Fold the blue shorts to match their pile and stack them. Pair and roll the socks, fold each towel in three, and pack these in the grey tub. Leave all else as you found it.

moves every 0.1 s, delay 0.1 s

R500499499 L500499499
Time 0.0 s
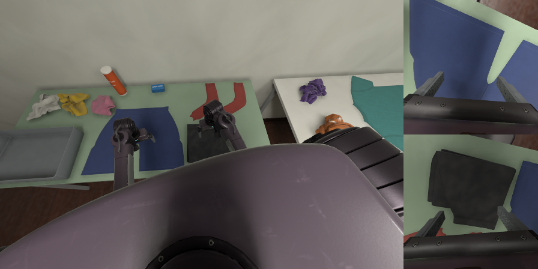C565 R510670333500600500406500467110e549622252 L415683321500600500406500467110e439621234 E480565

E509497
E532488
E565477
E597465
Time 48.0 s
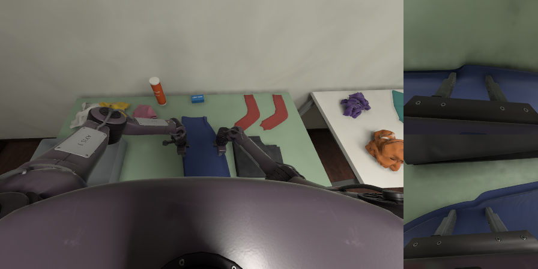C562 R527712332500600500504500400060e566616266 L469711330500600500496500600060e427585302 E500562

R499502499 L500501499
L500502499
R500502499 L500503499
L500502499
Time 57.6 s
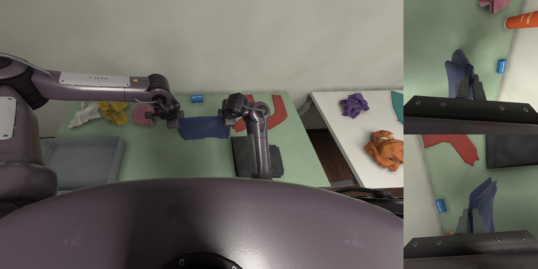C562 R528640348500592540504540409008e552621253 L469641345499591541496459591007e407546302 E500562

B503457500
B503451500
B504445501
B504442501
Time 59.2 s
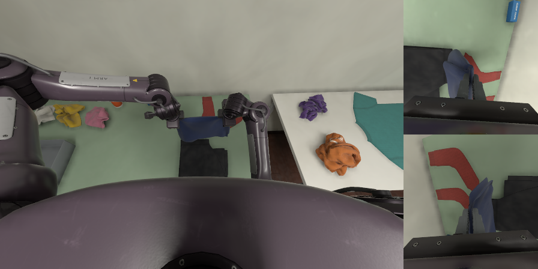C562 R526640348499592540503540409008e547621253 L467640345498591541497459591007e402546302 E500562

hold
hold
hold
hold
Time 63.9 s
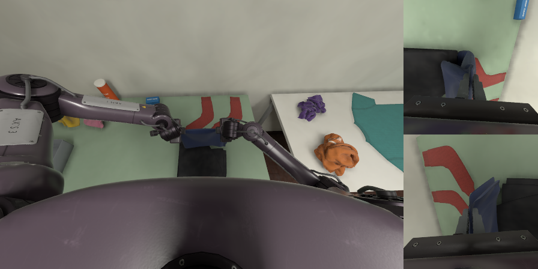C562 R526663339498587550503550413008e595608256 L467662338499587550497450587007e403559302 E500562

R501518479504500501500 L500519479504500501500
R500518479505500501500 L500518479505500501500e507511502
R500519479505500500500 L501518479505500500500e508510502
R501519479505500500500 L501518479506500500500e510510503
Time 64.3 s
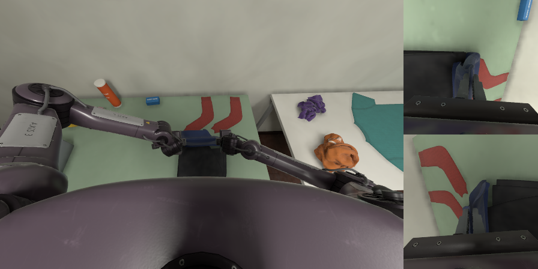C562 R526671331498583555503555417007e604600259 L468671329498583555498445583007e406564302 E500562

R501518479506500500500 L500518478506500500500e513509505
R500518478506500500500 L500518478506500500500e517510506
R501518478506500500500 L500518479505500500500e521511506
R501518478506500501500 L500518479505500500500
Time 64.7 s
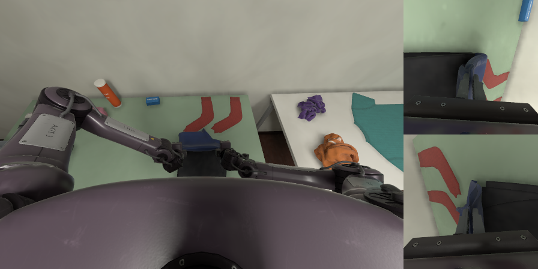C562 R527680322498578562503562422007e604598264 L468680320498578562498438578007e413569304 E500562

R500517479506500501500 L501517480506500500500
R501513484505501500500 L501513484505500500500e510516498
R500508489503501500500 L502509489e491519489
R499506491502500500500 L500508490502500500500e482524482
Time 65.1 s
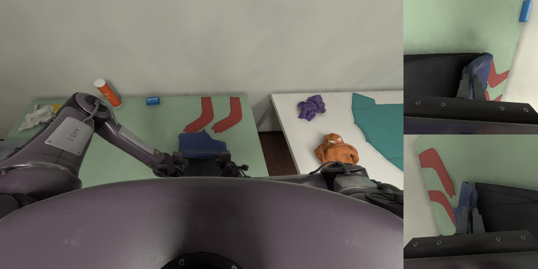C562 R527686315498574567502567426007e600601264 L468686314497574567498433574007e417576303 E500562

R499506491502500500500 L499506492503501500500e484527479
R500506491503500500500 L497506491503501500500e490527479
R500510487504500500500 L499509488504500500500e499532478
R500514482505500500500 L500513484506500500500e508537475
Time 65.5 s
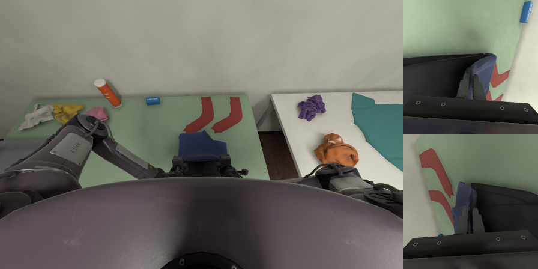C562 R527689311497571570502570429007e597604263 L468690310497572569498430572007e413589294 E500562

R501515480505501500500 L501515480507501500500e514538473
R501516478506500500500 L501515478507501500500e516536472
R501517477506500500500 L501516478507500500500e516533470
R501516477506500500500 L501516478507500500500e515530467
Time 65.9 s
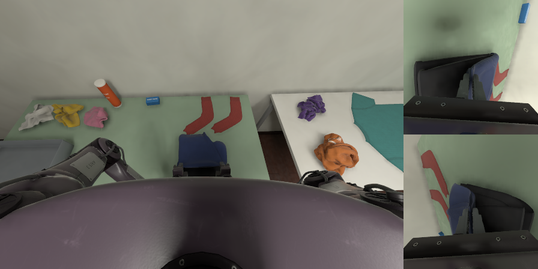C562 R527697302497565576502576435007e591610259 L468697301498565576498424565007e419605282 E500562

R501514479506500500500 L501514479506500500500e511525467
R500511481505500500500e488511483 L502511480505500500500e498522458
R500509483504501500500e492509479 L501509483504500500500e490519451
R500508484503501500500e493507479 L499507484504500500500e492513456
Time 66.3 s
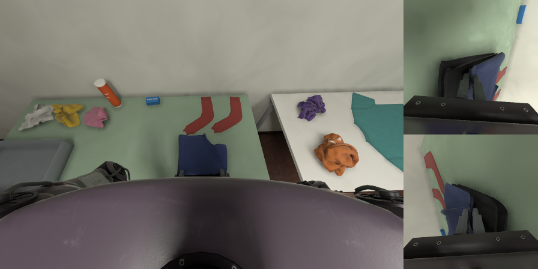C562 R527702295497559581502581441008e585615251 L469702293497560580498420560007e420615264 E500562

R501507485502500500500e495505483 L499506486503500500500e496509465
R501506489e497503490 L499506489e497505477
hold
hold
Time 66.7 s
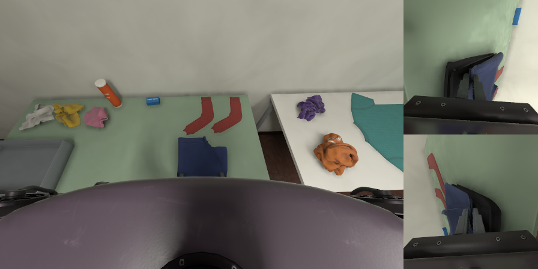C562 R527703292497556583501583444008e583617248 L469703290497556583498417556007e419618254 E500562

hold
hold
R501503497 L499502497
R501501496e505499495 L499501497e495499497
R501499495497499498500e507498493 L499498495497500501500e493499495
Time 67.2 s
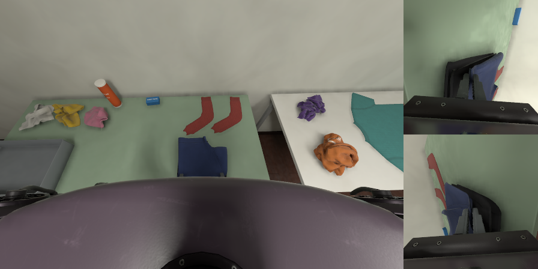C562 R527703291497556583501583444008e584616246 L469703290497556583498417556007e418618253 E500562

R501497494e507497494 L499496494e492498496
R500496494e506497495 L500495496e493498497
R500497496e505498496 L500496498499500500500e495498497
R500498498499500500500e503498498 L500498499e497498498
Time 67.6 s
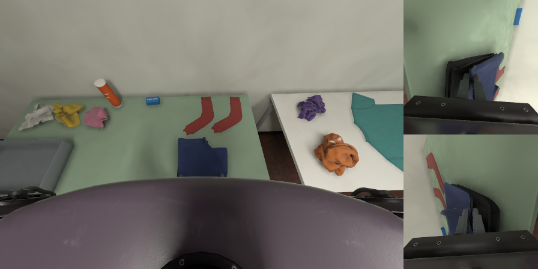C562 R527702290497558582503582442007e586616243 L469701288497558581499419558007e416617251 E500562

Re502498499
hold
hold
hold
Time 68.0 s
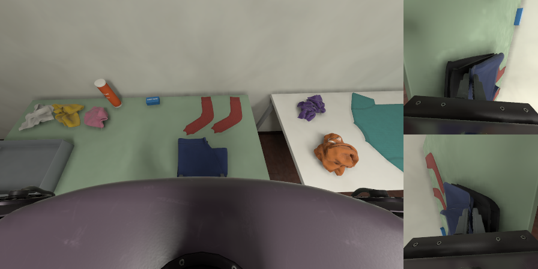C562 R527701289497558581503581442007e586616243 L469701288497559581499419559007e415617251 E500562

hold
hold
L499500500
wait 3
R500496499500500500519 L501496498501500499519e497500491
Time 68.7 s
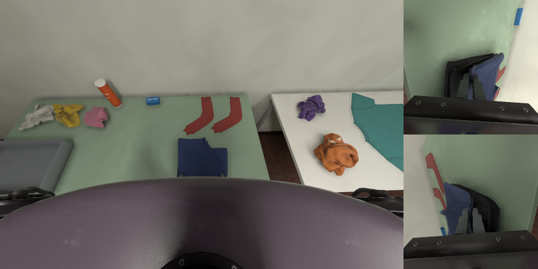C562 R527701289497558581503581442007e586616243 L468701288497559581499419559007e415617251 E500562

R500491498e504498494 L501491496e493500483
R500488491498501500500e509497488 L500489490498499500500e490498483
R501488484495501500500e512495486 L500488484495499500500e488496485
R501488482493500500500e514493485 L501488482493500499500e486494486
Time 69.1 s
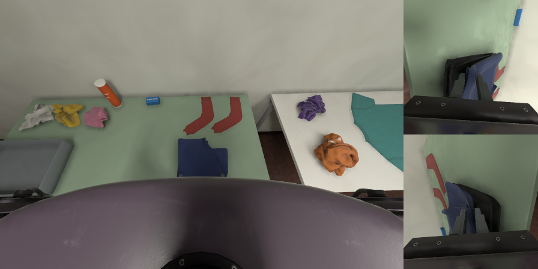C562 R528697286498562579502579438026e590614239 L469697285497562579498421561026e411616244 E500562

R500487483492500500500e514492485 L501487483493500499500e485493486
R500486487492500500500e513492487 L500486487492500500500e486493487
R500485490492500500500e513492493 L500486489491500500500e486492487
R500485493492500499500 L500485493492500500500e486492488
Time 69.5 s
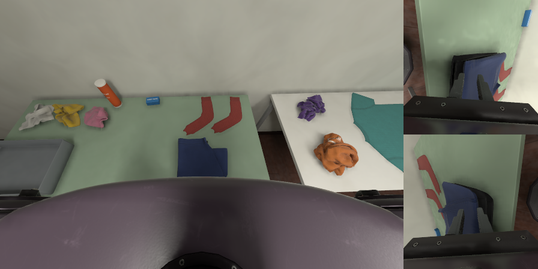C562 R528691280498571570502570429026e596610234 L469691279497571570497430571026e404613239 E500562

R500484496491500499500 L501484495492500500500e487492489
R500482497491500500500 L501482497492500499500e488492489
R500482498492500500500 L500482498492500499500e489492489
R500485499494500500500 L500485498493500500500e493494491
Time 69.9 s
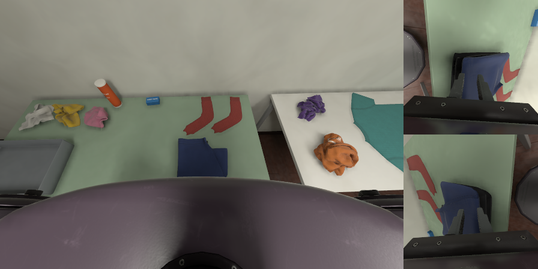C562 R528684279498580560503560420026e600607235 L469684277498579561497439579026e399609234 E500562

R500489499496500500500 L500490499495500500500e496497494
L499495500e498499497
hold
R499499500500500500500
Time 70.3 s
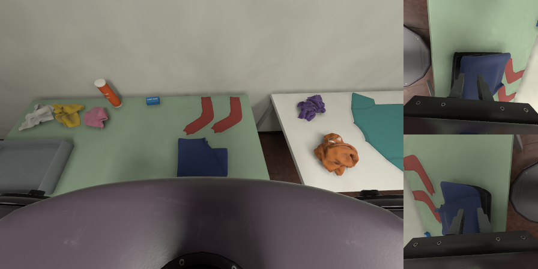C562 R528681279498582557503557418026e601606236 L469681277498582557497443582026e398608232 E500562

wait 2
R500500499
hold
R500501499
hold
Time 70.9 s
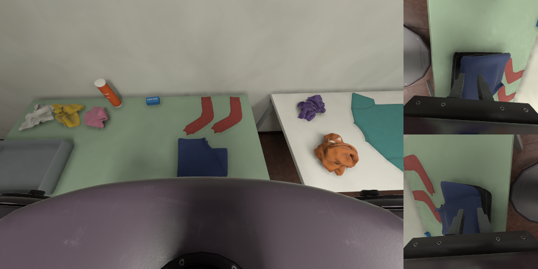C562 R528681279498582557503557418026e601606236 L469681277498582557497443582026e398608232 E500562

hold
hold
B503499501
B513496505
B526491510
